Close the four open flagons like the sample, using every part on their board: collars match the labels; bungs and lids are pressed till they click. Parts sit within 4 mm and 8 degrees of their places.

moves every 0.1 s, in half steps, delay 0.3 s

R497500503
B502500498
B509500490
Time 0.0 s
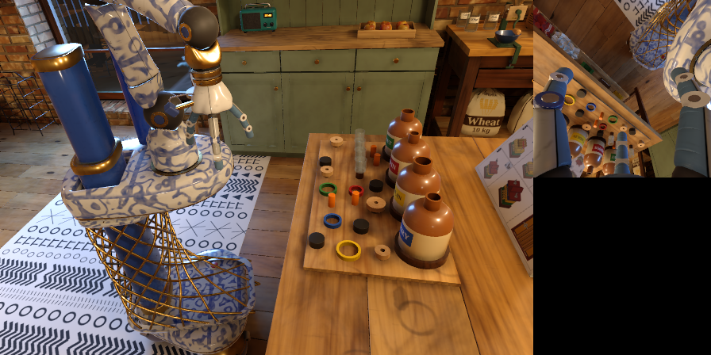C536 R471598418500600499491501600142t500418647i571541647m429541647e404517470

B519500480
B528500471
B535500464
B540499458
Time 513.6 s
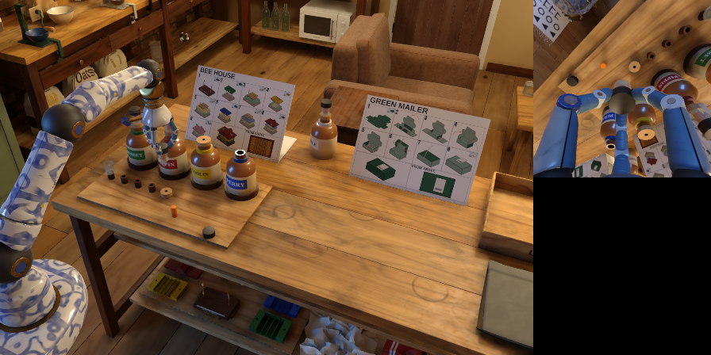C537 R417716580502600500500500600033t500476646i520512646m477512646e378652505

R507484477500466500500
R507484477500466500500
R506484480500466500500
R507486481500468500500
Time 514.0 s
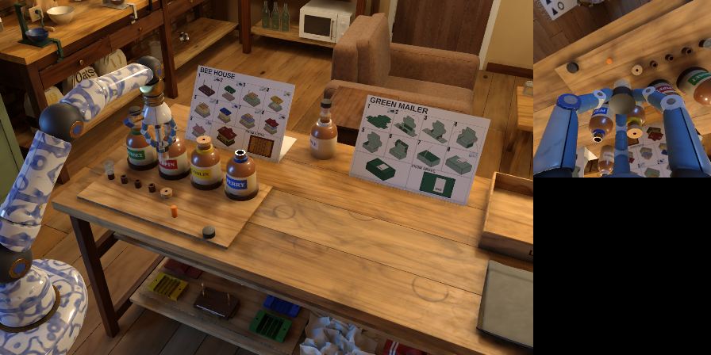C537 R418712576501600501474500596033t500476646i520513646m477511647e379650501

R507488481502468499500
R507488484502470499500
R506490487500472500500
R503494489500472500500t499515494i481488490m521490490
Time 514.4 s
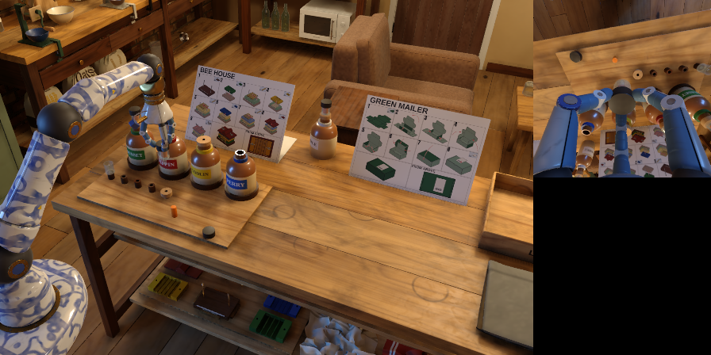C537 R419709572501600501448500586033t500476646i520513646m477511647e380647498

R503496489500474500500
R502496492500484500500
hold
R501502497
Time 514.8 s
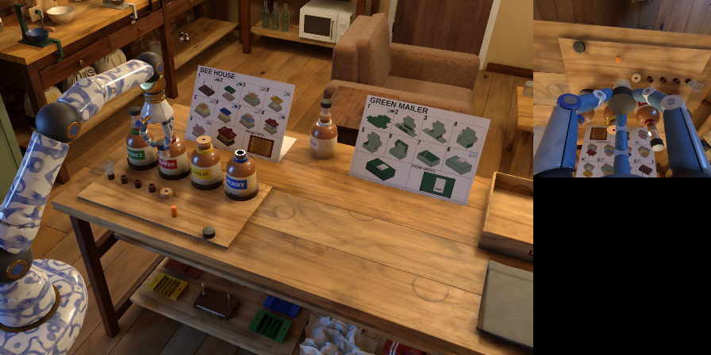C537 R420707570501600502432499573033t500476646i520512646m477512647e380647496

hold
hold
R501500497502500499500
hold
B501500500
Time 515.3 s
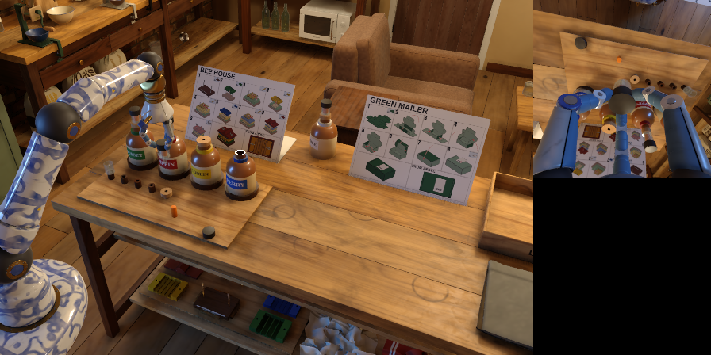C537 R420707570501600502430499572033t500476646i520512646m477512647e380647496

B503500500
B505500500
R501502494 B506500500
B506499500
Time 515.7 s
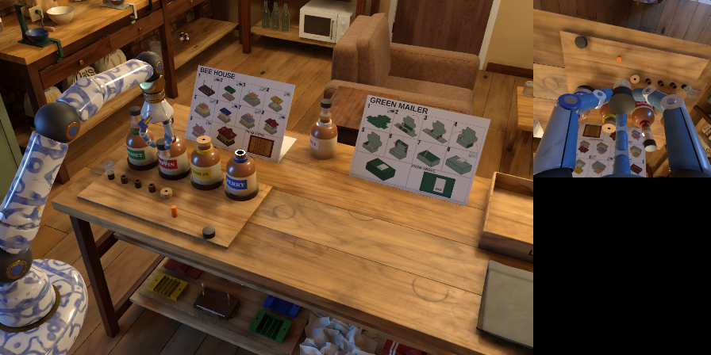C537 R420707570501600502430499572033t500476646i520512646m477512647e380646496

B506499500
B507499500
B509499498
B511499499
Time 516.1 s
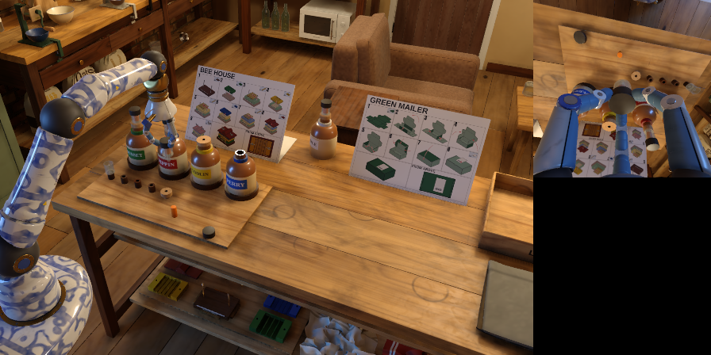C537 R423708574501600502430499571033t500476646i520512646m477512647e381645497

B513500500
B514500500
B513499500
B512499500
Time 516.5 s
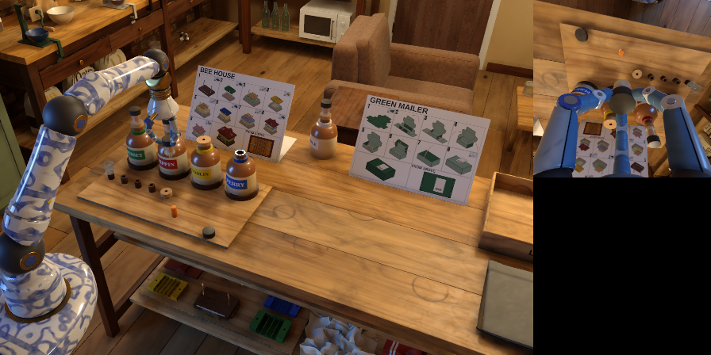C537 R424707576501600502430499572033t500476646i520512646m477512647e382644499

B511500500
B509500501
B508499501
B506499500
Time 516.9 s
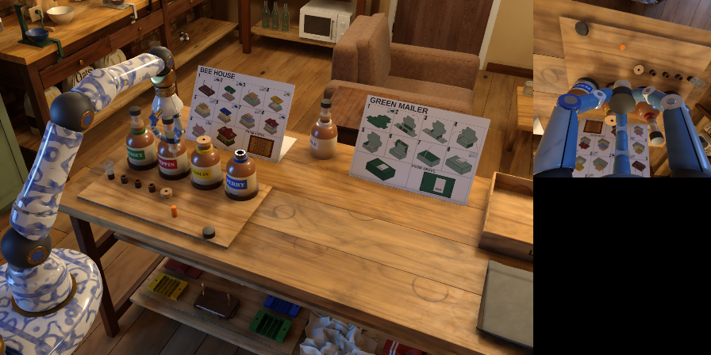C537 R427707580501600502430499572033t500476646i520512646m477512647e384644503

B505500500
B503500500
R497500495
B501500500
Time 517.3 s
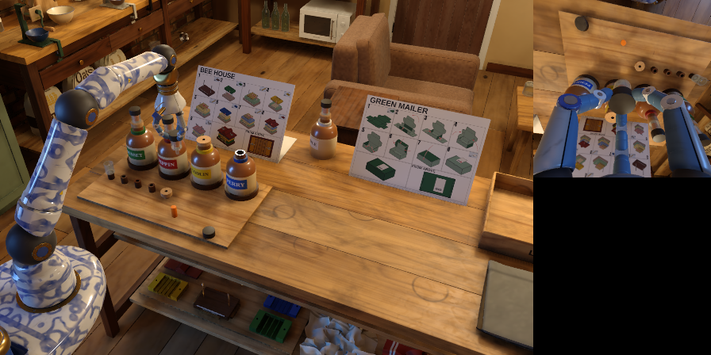C537 R428707583501600502430499572033t500476646i520512646m477512647e385644505

B502500500
B503500500
B504500500
B505499500
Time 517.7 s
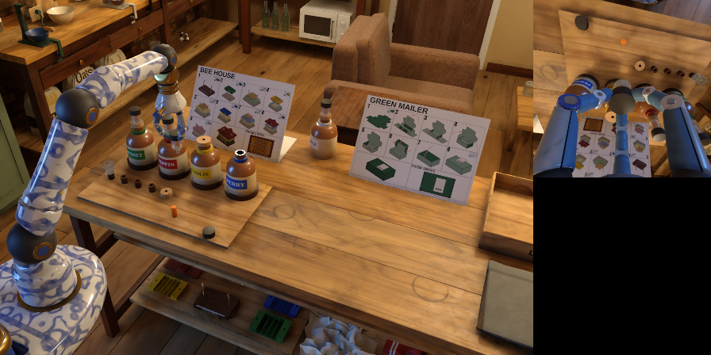C537 R428707583501600502430499572033t500476646i520512646m477512647e385643506

B507499500
B508500500
B509500500
B509499500
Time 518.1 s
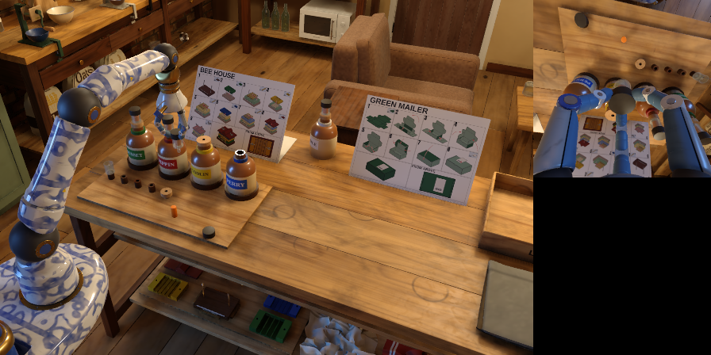C537 R430707585501600502430499572033t500476646i520512646m477512647e387643508

B510499500
B511499500
Rt499515493m520488490 B511499500
B511499500
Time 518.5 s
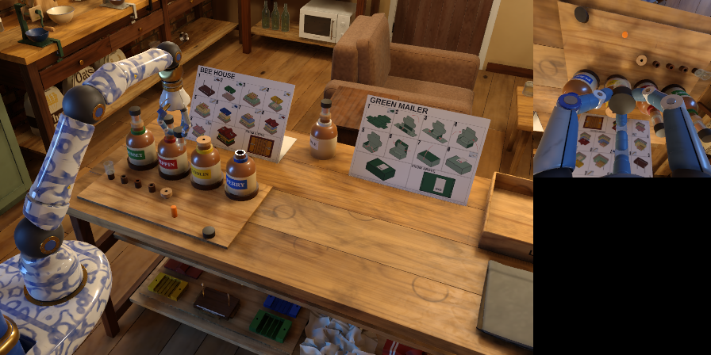C537 R431707588501600502430499572033t500476646i520512646m477512647e389643511

B510500500
B509500500
B509499500
B508499500
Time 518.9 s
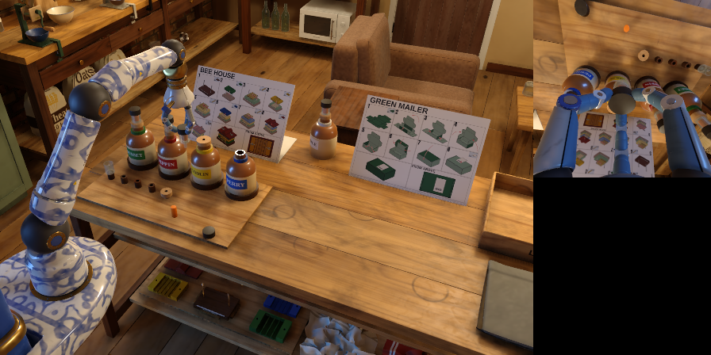C537 R434707593501600502430499572033t500476646i520512646m477512647e391643515

B507500500
B506500500
B505500500
hold
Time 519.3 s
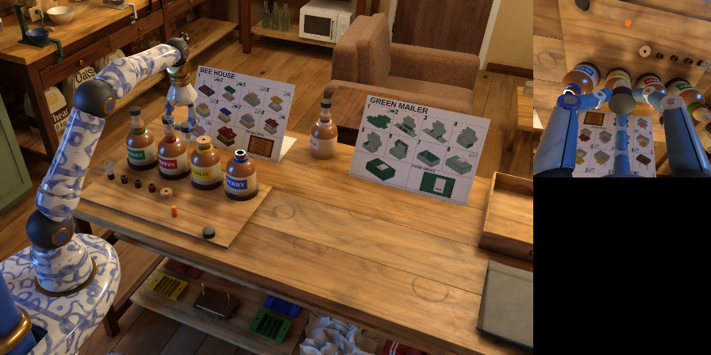C537 R435707596501600502430499572033t500476646i520512646m477512647e392643518

hold
B501500500
B502499500
B503499500
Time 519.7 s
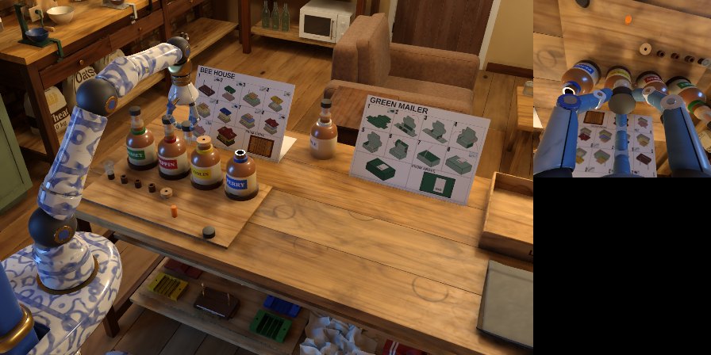C537 R435707596501600502430499572033t500476646i520512646m477512647e393643519

B505500500
B506500500
B507500500
B508499500
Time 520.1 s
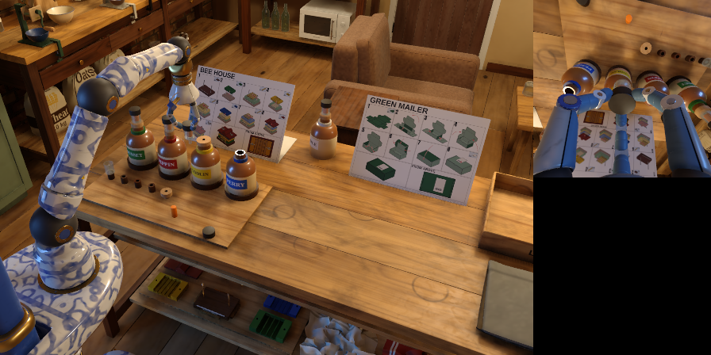C537 R436707597501600502430499572033t500476646i520512646m477512647e394643520

B509499500
B510499500
B511500500
Rt499515494i481488489m520490490 B511500500
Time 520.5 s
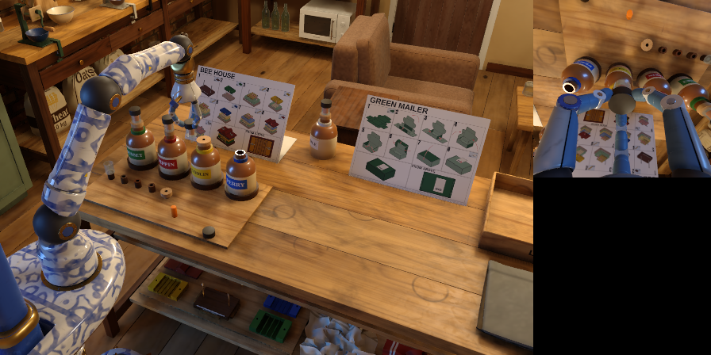C537 R438707601501600502430499572033t500476646i520512646m477512647e395643523

B510499500
B510499500
B510499500
B510499500
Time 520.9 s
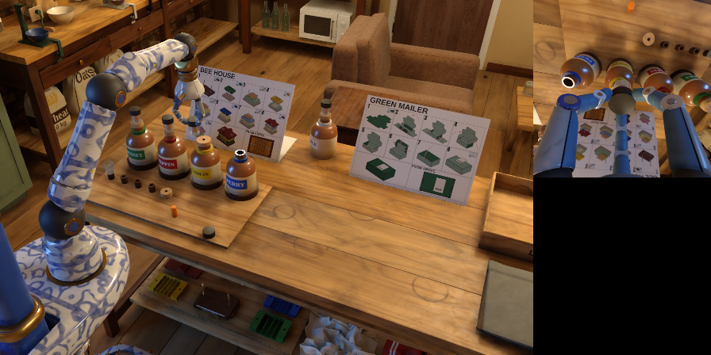C537 R440707605501600502430499572033t500476646i520512645m477512646e397643527

B509499500
B508500500
B506500500
B505500500
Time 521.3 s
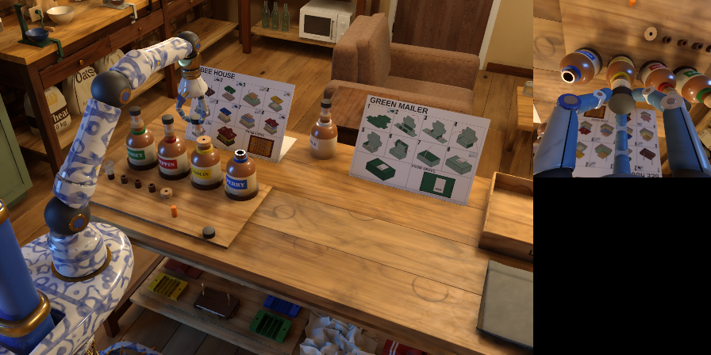C537 R443707608501600502430499572033t500476646i520512645m477512646e400643531

B504500500
hold
hold
B502500500
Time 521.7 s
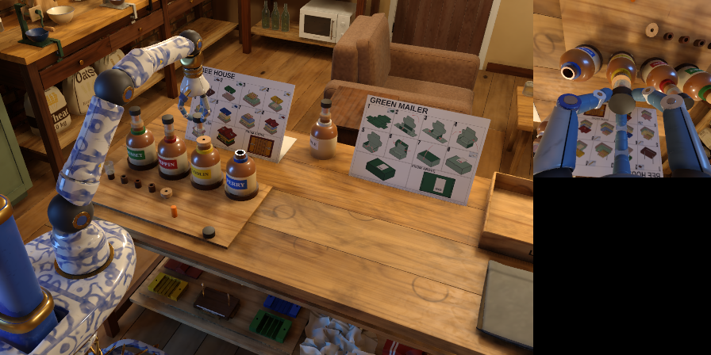C537 R443707610501600502430499572033t500476646i520512645m477512646e401643533

B505499500
B507499500
B508499500
B508500500
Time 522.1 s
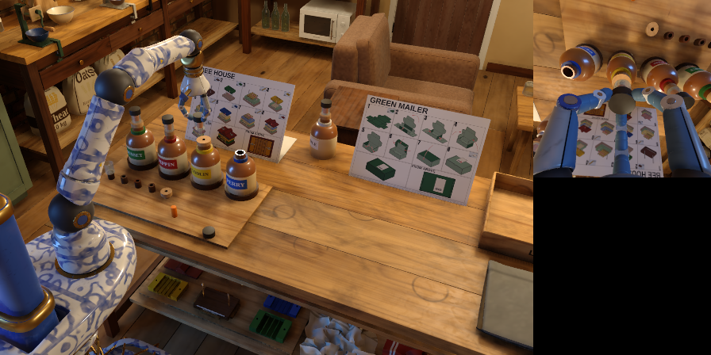C537 R444707611501600502430499572033t500476646i520512645m477512646e401643534

B507500500
hold
hold
hold
